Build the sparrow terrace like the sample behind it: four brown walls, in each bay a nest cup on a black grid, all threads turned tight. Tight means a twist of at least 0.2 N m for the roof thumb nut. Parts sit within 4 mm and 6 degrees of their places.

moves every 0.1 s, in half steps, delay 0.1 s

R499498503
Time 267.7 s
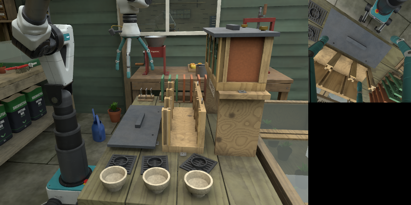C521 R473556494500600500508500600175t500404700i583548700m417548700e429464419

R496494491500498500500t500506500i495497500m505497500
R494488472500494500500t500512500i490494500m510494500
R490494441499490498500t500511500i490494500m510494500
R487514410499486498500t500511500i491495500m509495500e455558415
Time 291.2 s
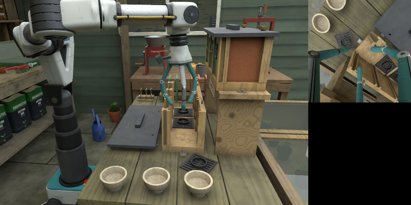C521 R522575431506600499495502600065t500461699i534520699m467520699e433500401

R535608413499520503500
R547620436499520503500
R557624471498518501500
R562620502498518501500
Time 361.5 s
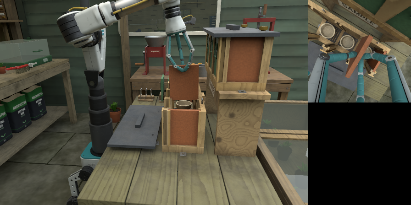C521 R527551469521598500490502401006t500487698i504506697m496506697e428507458

R507536501501500506500
R507566501
R505586502502500504500
R501604502
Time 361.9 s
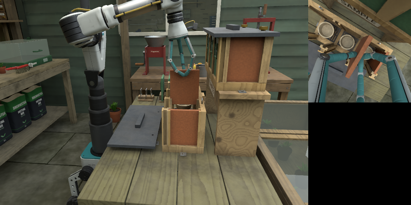C521 R528557469518598500490502401006t500487698i504506697m496506696e429508458

R498612501
R499614503
R497610503
R497590503e494518496
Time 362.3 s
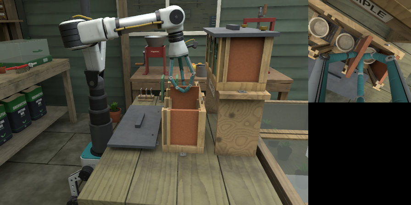C521 R528575469518598501490503401006t500487698i504506697m496506696e428513457

R497566503t500515495i488490494m512490494
R497538503t500505498i496497498m504497498
R497520503t500499500i501500500m499500500
Rt500499500i501500500m499500500
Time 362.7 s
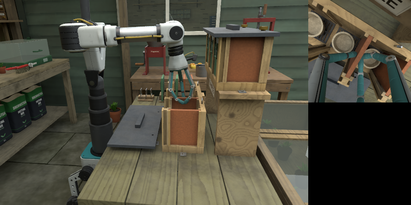C521 R528586469518598501490503401008t500486698i505507697m495507697e427516457

Rt500499500i501500500m499500500
Rt500498500i502501500m498501500
Rt500494500i507503500m493503500
Rt500493500i513504501m487504501
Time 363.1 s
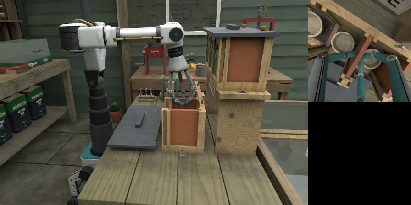C521 R528587469518598501490503401013t500483699i507508697m493508697e427516457

Rt500496501i510503502m490503502
R497492503m494501502
R496472502i502500501
R496446506500502500500
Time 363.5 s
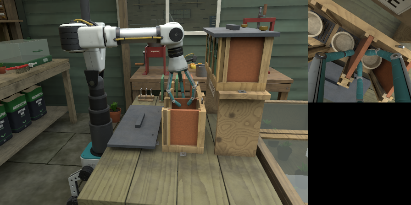C521 R528587469518598501490503401032t500477700i519512699m481511699e427516457

R495420528501512502500
R492408558502526504500
R490418593501538506500
R487436621501546506500
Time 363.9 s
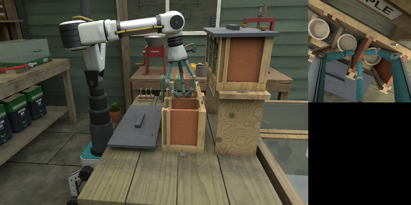C521 R528576474517599500482503402032t500477700i519511699m481511699e427514457

R487454638501550506500e547470519
R488466644501552506500
R494474648502554504500
R497480649502554504500
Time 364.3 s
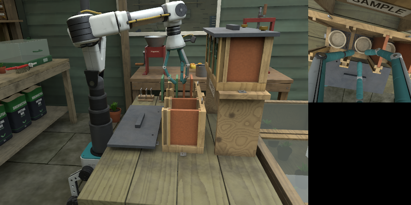C521 R526568494514599496457503410032t500477700i519511699m480511699e435509460

R504486651502554504500
R510488650500554504500e595468555
R518492649500554504500e603466567
R525494650499554503500
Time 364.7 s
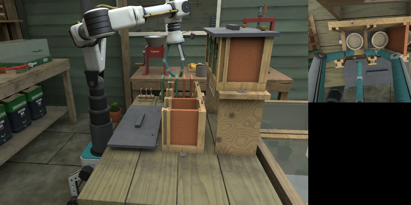C521 R527566517510599493433502426032t500477700i519511699m480511699e448505466

R531496648499554503500
R536498645498554501500
R543502645498554501500
R548504643497552499500
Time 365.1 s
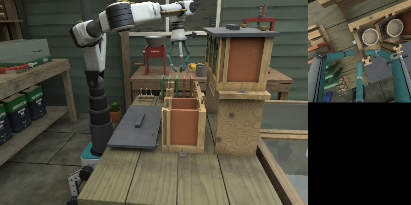C521 R532566539506599490414500449032t500477700i519511699m480511699e465499480

R554508640497552499500
R557512639496552500500e588492630
R560516635495554498500
R566520633495554498500
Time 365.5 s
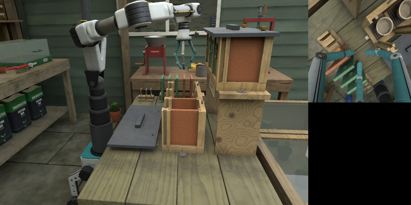C521 R540568561502599487403498475032t500477700i519511699m480511699e481498498

R567532626494552496500
R563546617494550496500
R545558585497538497500
R527558552498526496500
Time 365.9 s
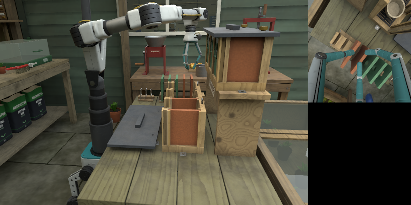C521 R550573580498599483400499503032t500477700i519511699m480511699e492499522

R509544522
hold
hold
hold
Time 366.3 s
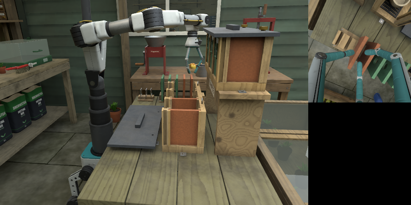C521 R553580584498599483401500511032t500477700i519511699m480511699e495503529

hold
R499512503
R499526503
R499542503
R497550503
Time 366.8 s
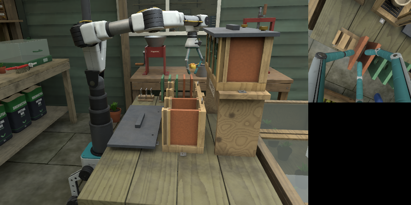C521 R553582584498599483401500511032t500477700i519511699m480511699e496504529

R497550503
R497542503t500503500i498499500m502499500
R499528503t500509500i493496500m507496500
R498516501t500511500i490494500m510494500
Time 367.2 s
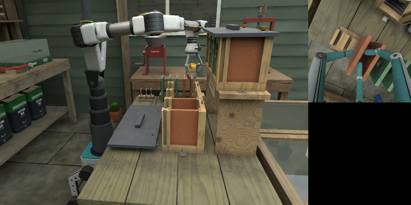C521 R553590584498599483401500511031t500478700i519511699m481511699e496508529

Rt500504499i496498499m505497499
Rt500509496i489493495m511493495
Rt500517493i482488491m518488491
Rt500520492i480486491m520486491
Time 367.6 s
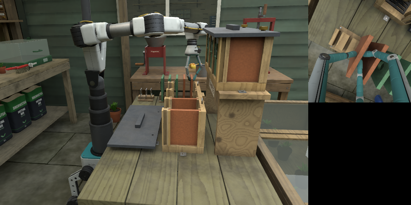C521 R553592584498599483401500511013t500486699i510507698m490507698e496509529

Rt500522492i487486493m514486493
Ri488485494m512485494
R497494503t500520493i489485494
R497474503i489484493m511484493
R497448503
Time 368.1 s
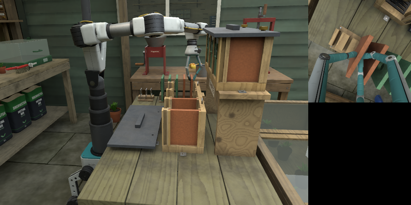C521 R553592584498599483401500511006t500487699i505506697m495506697e496509529

R497408503i490484493m510483493
R496378502
R498358501498498501500t500521492i491483493m509483493
R497356497498496501500
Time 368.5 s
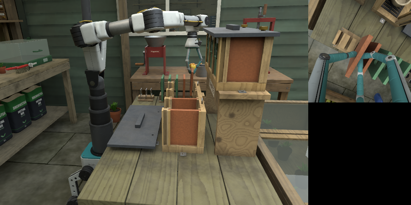C521 R553578584498599483401500511006t500486699i505505697m495505697e496504529

R492370482500482500500
R486390462503468501500t500521492i483488491m517488491
R478412440504458500500
R473428422504452500500
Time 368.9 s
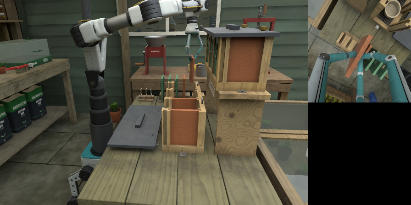C521 R552559581500599484400500501006t500486699i504505696m496505697e493494528

R471440412504450500500
R471448408502448499500e453478405
R471454406502448499500
R471456406502448499500
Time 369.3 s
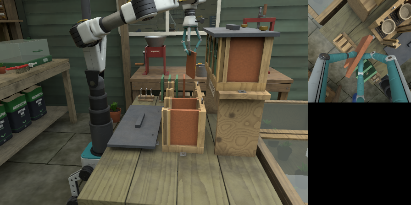C521 R548550567504599486403501474006t500486698i504506696m496506697e487490513

R467460403500450500500
R469462402500450500500
R468464400499450498500
R468468400499450498500
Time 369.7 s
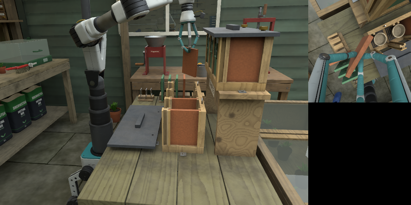C521 R544544552508599489414501449006t500486698i504506696m496506697e478488499

R468470400499448498500
R468472400498448496500
R467474399497448497500
R467476399497450497500
